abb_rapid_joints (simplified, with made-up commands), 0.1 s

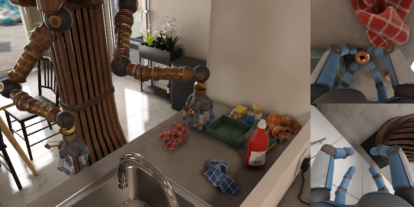R joints -40 -47 43 125 30 -87 -84, 278 -436 779, 0 0 -100, 0 100 0, 70, tips 0 -45 179, 45 0 179, 0 45 179, -45 0 179. L joints -62 56 82 86 -55 -94 18, 694 44 928, 0 0 -100, -78 -63 0, 46, tips 0 32 179, 33 0 179, 0 -33 179, -33 0 179. Torso joints 472. Base. Camera 1223 -991 1686, -54 69 -48, 80 60 -3
T_ROB_R: MoveAbsJ [-40.3,-46.6,42.7,124.6,29.5,-87.2,-83.6], v10, fine, tool0;
T_ROB_R: g_MoveTo 69.5;
T_ROB_R: Set_thumb [0.0,-44.6,178.7];
T_ROB_R: Set_index [44.6,0.0,178.9];
T_ROB_R: Set_middle [0.0,44.6,178.9];
T_ROB_R: Set_ring [-44.6,0.0,178.8];
T_ROB_L: MoveAbsJ [-61.7,56.0,82.2,86.3,-55.4,-94.3,18.2], v10, fine, tool0;
T_ROB_L: g_MoveTo 45.9;
T_ROB_L: Set_thumb [0.0,32.5,178.9];
T_ROB_L: Set_index [33.1,-0.1,179.0];
T_ROB_L: Set_middle [-0.2,-33.1,179.1];
T_ROB_L: Set_ring [-32.8,-0.4,179.1];
Set_torso [471.7];
Set_base [0.0,0.0,0.0];

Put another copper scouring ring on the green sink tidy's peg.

T_ROB_R: g_MoveTo 70.0;
T_ROB_R: Set_thumb [0.0,-44.6,178.9];
T_ROB_R: Set_index [44.9,0.0,179.0];
T_ROB_R: Set_middle [0.0,45.0,179.0];
T_ROB_R: Set_ring [-45.0,0.0,179.0];
T_ROB_L: g_MoveTo 36.4;
T_ROB_L: Set_thumb [0.0,27.5,178.9];
T_ROB_L: Set_index [28.2,-0.1,178.9];
T_ROB_L: Set_middle [-0.2,-27.1,179.1];
T_ROB_L: Set_ring [-26.8,-0.4,179.1];
Set_base [0.1,0.0,0.0];
